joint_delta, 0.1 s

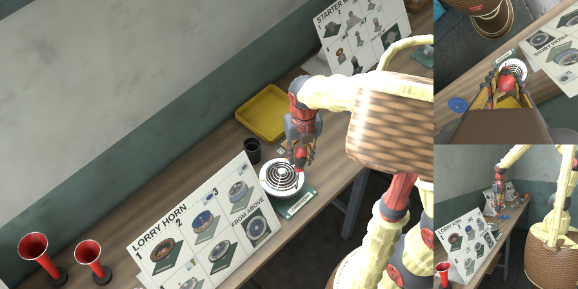R joints -10 -7 31 110 1 47 -161, 455 81 248, 0 1 -100, 16 99 1, 30. Torso joints 258. Base. Camera -312 505 1552, 56 -14 -82, -34 -94 -7

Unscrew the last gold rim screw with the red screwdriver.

R497496498501495503491470 B500500500
